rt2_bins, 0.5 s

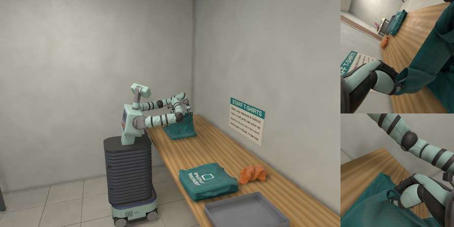R 463 62 215, 0 0 -100, 10 99 0, 2, tips 13 32 104, 19 46 105, 4 48 105. L 650 72 214, 23 2 -97, -9 100 0, 2, tips 13 -34 104, 18 -48 105, 3 -50 105. Base. Camera -200 -2044 960, 28 91 -31, 96 -29 -1

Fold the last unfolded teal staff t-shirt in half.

0 126 140 122 128 128 125 255 128 128 128 128 128 128 128 128 128 126 140 122 128 128 128 255 128 128 128 128 128 128 128 128 128 128 128 128
